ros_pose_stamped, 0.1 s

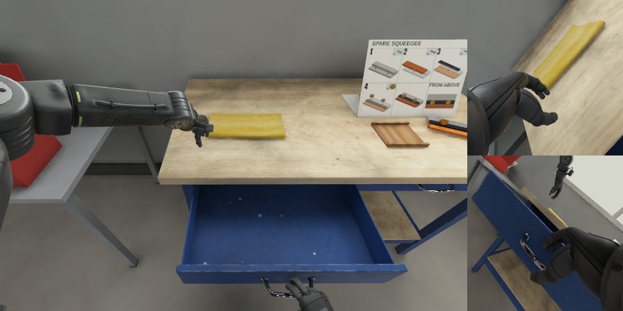R 239 -155 799, 45 18 -88, 81 33 48, 51, tips 13 8 104, 20 71 105, 5 71 106, -9 34 56, -18 33 50. L 646 100 970, 3 -1 -100, -98 21 -3, 36, tips 12 -15 104, 20 -64 106, 5 -64 105, -8 -34 55, -18 -33 50. Base. Head 0 46. Camera 134 -1 1420, 70 0 -72, 0 -100 0
right_pose: {position: {x: 0.2386, y: -0.1551, z: 0.7989}, orientation: {x: 0.543, y: 0.802, z: 0.206, w: 0.140}}
right_gripper: {position: 0.0508}
right_thumb: {thumb_x: 0.0128, thumb_y: 0.0076, thumb_z: 0.1044}
right_index: {index_x: 0.0197, index_y: 0.0708, index_z: 0.1051}
right_middle: {middle_x: 0.0051, middle_y: 0.0712, middle_z: 0.1056}
right_ring: {ring_x: -0.0086, ring_y: 0.0335, ring_z: 0.0557}
right_little: {little_x: -0.0183, little_y: 0.0333, little_z: 0.0496}
left_pose: {position: {x: 0.6461, y: 0.0996, z: 0.9702}, orientation: {x: -0.628, y: 0.778, z: -0.012, w: 0.009}}
left_gripper: {position: 0.0363}
left_thumb: {thumb_x: 0.0124, thumb_y: -0.0150, thumb_z: 0.1043}
left_index: {index_x: 0.0195, index_y: -0.0638, index_z: 0.1056}
left_middle: {middle_x: 0.0054, middle_y: -0.0639, middle_z: 0.1052}
left_ring: {ring_x: -0.0084, ring_y: -0.0340, ring_z: 0.0555}
left_little: {little_x: -0.0179, little_y: -0.0325, little_z: 0.0499}
base: {forward: 0.0000, left: 0.0000, turn_left: 0.000}
head: {pan: -0.001, tilt: 0.798}

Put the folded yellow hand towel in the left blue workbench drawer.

right_pose: {position: {x: 0.2378, y: -0.1552, z: 0.8066}, orientation: {x: 0.543, y: 0.802, z: 0.207, w: 0.140}}
right_gripper: {position: 0.0511}
right_thumb: {thumb_x: 0.0128, thumb_y: 0.0075, thumb_z: 0.1041}
right_index: {index_x: 0.0196, index_y: 0.0722, index_z: 0.1051}
right_middle: {middle_x: 0.0051, middle_y: 0.0723, middle_z: 0.1056}
right_ring: {ring_x: -0.0087, ring_y: 0.0339, ring_z: 0.0553}
right_little: {little_x: -0.0181, little_y: 0.0333, little_z: 0.0496}
left_pose: {position: {x: 0.6434, y: 0.1028, z: 0.9701}, orientation: {x: -0.611, y: 0.791, z: -0.009, w: 0.008}}
left_gripper: {position: 0.0371}
left_thumb: {thumb_x: 0.0123, thumb_y: -0.0135, thumb_z: 0.1043}
left_index: {index_x: 0.0195, index_y: -0.0653, index_z: 0.1056}
left_middle: {middle_x: 0.0054, middle_y: -0.0654, middle_z: 0.1051}
left_ring: {ring_x: -0.0084, ring_y: -0.0340, ring_z: 0.0551}
left_little: {little_x: -0.0175, little_y: -0.0327, little_z: 0.0495}
